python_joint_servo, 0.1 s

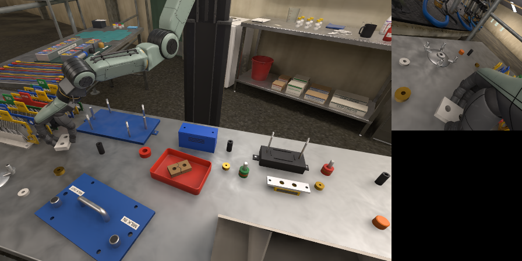R joints 27 30 63 -26 -67 47, 657 -372 51, 0 0 -100, 35 -94 0, 36, tips 19 26 149, 31 81 150, 9 82 150, -13 50 70. Torso joints 715. Camera 1079 192 518, -77 -16 -62, -21 98 2
arm.servo_j([0.472, 0.526, 1.106, -0.457, -1.168, 0.823])
arm.gripper.move(0.036)
arm.move_thumb(0.019, 0.026, 0.149)
arm.move_index(0.031, 0.081, 0.150)
arm.move_middle(0.009, 0.082, 0.150)
arm.move_ring(-0.013, 0.050, 0.070)
torso.move(0.715)

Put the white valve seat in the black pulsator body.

arm.servo_j([0.468, 0.523, 1.169, -0.449, -1.223, 0.798])
arm.gripper.move(0.021)
arm.move_thumb(0.020, 0.034, 0.148)
arm.move_index(0.031, 0.076, 0.149)
arm.move_middle(0.008, 0.079, 0.149)
arm.move_ring(-0.013, 0.050, 0.069)
